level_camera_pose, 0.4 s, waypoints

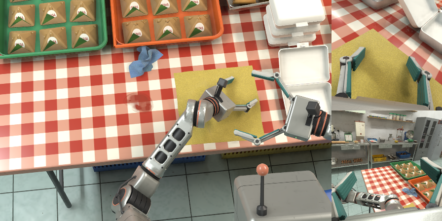R 192 1261 585, -94 7 33, 30 -29 91, 144. L 254 1690 824, 63 55 55, 66 0 -75, 100. Camera 2469, 0 91 41, 100 0 0
R548815396406507533530471591144 L564923456563555555566500425100

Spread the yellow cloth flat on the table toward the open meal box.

L564918456563555555566500425104
